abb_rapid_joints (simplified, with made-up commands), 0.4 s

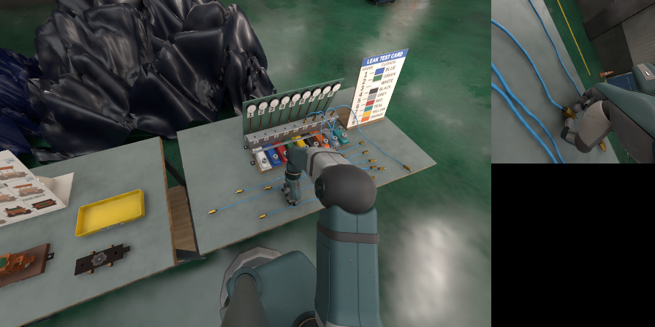R joints -67 57 85 74 145, 226 410 801, -35 6 -94, 8 -99 -10, 6, tips 20 34 107, 18 65 107, 7 45 63. Torso joints 630. Base. Head 70 60. Camera -37 236 1565, 17 47 -87, 94 -34 0
MoveAbsJ [-67.0,56.7,85.5,74.3,144.9], v10, fine, tool0;
g_MoveTo 6.2;
Set_thumb [19.9,34.2,107.1];
Set_index [18.2,65.4,107.3];
Set_middle [6.6,45.4,62.7];
Set_torso [630.3];
Set_base [0.0,0.0,0.0];
Set_head [70.3,60.0];

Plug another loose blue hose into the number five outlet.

MoveAbsJ [-67.0,56.0,85.8,74.6,144.9], v10, fine, tool0;
g_MoveTo 5.9;
Set_thumb [20.0,33.6,107.1];
Set_index [18.3,64.2,107.3];
Set_middle [6.6,45.4,62.8];
